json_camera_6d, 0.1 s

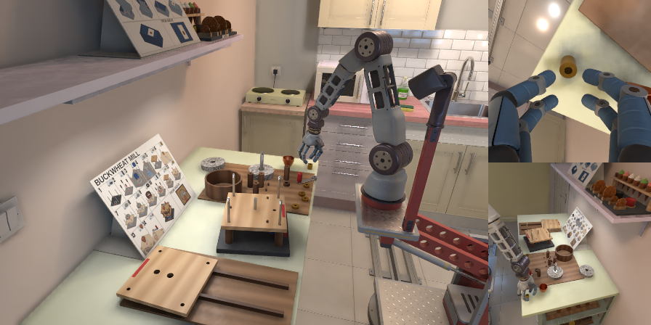R 321 -19 1675, -7 84 54, -93 14 -33, 32, tips 18 -24 146, 18 24 146, -18 24 146, -18 -24 146. Base. Camera 746, 1 -90 -43
{"arm": {"position": [0.321, -0.019, 1.675], "rotation": [0.356, 0.527, -0.772, -0.932, 0.140, -0.335], "gripper": 0.032, "thumb": [0.018, -0.024, 0.146], "index": [0.018, 0.024, 0.146], "middle": [-0.018, 0.024, 0.146], "ring": [-0.018, -0.024, 0.146]}, "base": [0.000, 0.000, 0.000]}

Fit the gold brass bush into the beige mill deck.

{"arm": {"position": [0.322, -0.019, 1.674], "rotation": [0.357, 0.527, -0.771, -0.932, 0.143, -0.333], "gripper": 0.032, "thumb": [0.018, -0.024, 0.146], "index": [0.018, 0.024, 0.146], "middle": [-0.018, 0.024, 0.146], "ring": [-0.018, -0.024, 0.146]}, "base": [0.000, 0.000, 0.000]}
